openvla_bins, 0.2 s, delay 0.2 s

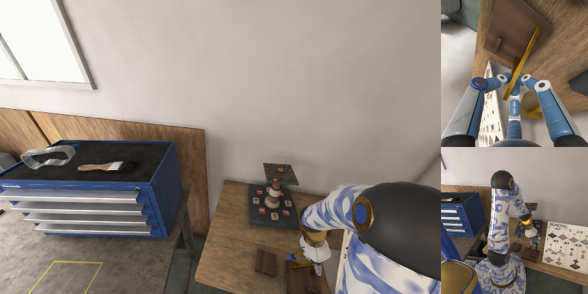R 353 429 577, 31 85 43, 25 -51 82, 3, tips 0 -14 146, 5 5 146, -7 5 145. Base. Camera 770, 0 -85 -53

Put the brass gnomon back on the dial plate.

128 116 120 128 128 128 5 128 128 128 128 128 128 128 128 128 128 128 128
